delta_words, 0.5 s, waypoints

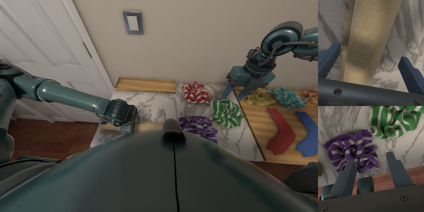R 293 323 278, 0 100 -1, 99 0 -10, 49. L -123 480 237, 3 96 27, 7 -27 96, 95. Base. Head 6 54. Camera 1375, 0 81 58, 100 0 0

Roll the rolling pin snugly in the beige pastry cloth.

R right 0 L down 13 away 2 tipaway 12 tipright 1 B500500500 E500500
